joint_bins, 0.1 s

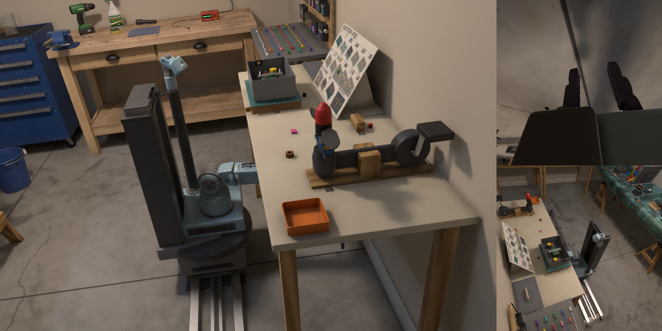R joints 12 80 9 75 -29 25 3, 651 -71 85, 8 0 -100, 1 -100 0, 36. Torso joints 8. Base. Camera 218 -1591 1539, 1 85 -52, 99 -8 -11

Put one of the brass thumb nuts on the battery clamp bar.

128 128 128 128 128 128 128 127 128 128 153 128
